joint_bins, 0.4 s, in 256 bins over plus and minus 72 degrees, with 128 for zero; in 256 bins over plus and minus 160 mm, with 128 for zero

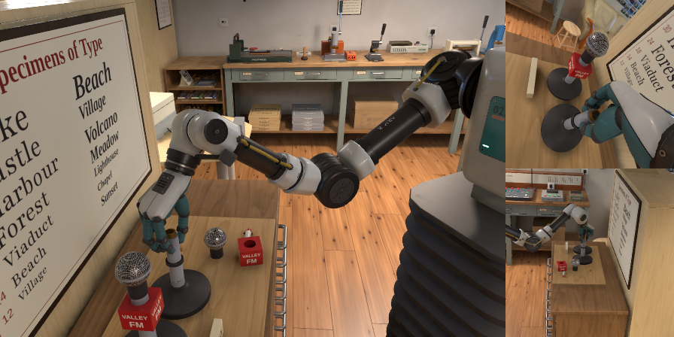R joints 50 5 77 22 -94 -23, 637 -216 150, -1 0 -100, 88 48 -1, 18, tips 15 27 124, 24 57 125, 6 62 126, -10 40 65, -21 39 58. Torso joints 433. Base. Camera 717 385 597, -35 -82 -45, -92 40 -3

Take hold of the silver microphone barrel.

125 109 122 59 135 201 6 129 132 127 127 126 127 128 126 127 128 128 126 129 128 127 128 128 128 128
